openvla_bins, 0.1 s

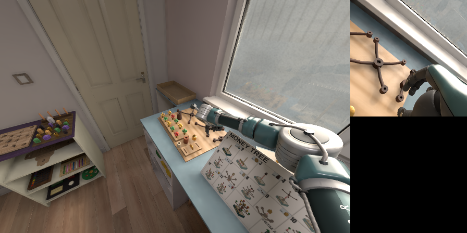R 218 88 717, 1 75 66, 83 -37 41, 30, tips 15 24 124, 24 69 125, 7 69 125, -10 40 66, -21 39 60. Base. Head 19 38. Camera 1545, 0 -79 -61

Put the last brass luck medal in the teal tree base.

111 136 126 127 131 130 80 128 128 128 128 128 128 128 128 128 128 128 128 128 128 128 128 128 128 128 128
